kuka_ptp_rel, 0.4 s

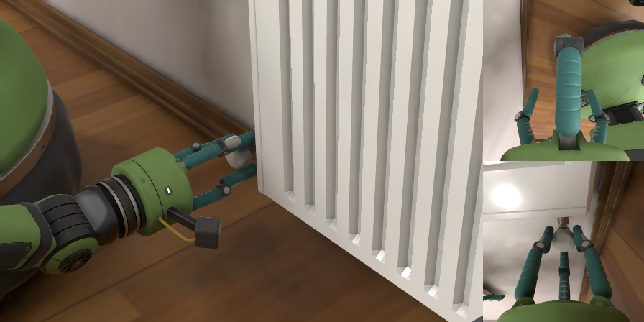R joints 35 30 -90 80 -104 -37 34, 506 14 140, 71 71 0, 34 -34 -88, 37. L joints 151 20 -142 133 132 -46 67, 331 113 365, 0 0 -100, 0 -100 0, 102. Torso joints 73. Camera 634 -749 633, -14 83 -55, 99 13 -5

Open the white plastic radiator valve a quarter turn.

R: PTP_REL {A1 0.38, A2 0.04, A3 -0.44, A4 -0.24, A5 -0.55, A6 -0.06, A7 0.66}
R: GRIP(47.8)
